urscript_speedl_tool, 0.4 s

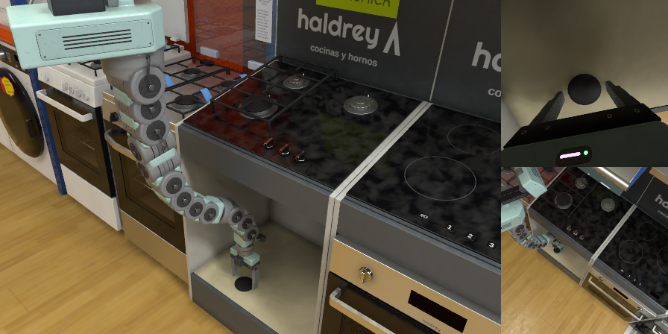R -13 1298 1293, 0 100 0, 74 0 -67, 95. Base. Camera 1484, 0 52 86, 100 -1 0

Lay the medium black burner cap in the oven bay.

speedl(in_tool([-0.139, 0.000, -0.098, 0.00, 0.00, 0.00]), a=5)
rq_move(33)
set_base([0.000, 0.000, 0.000])
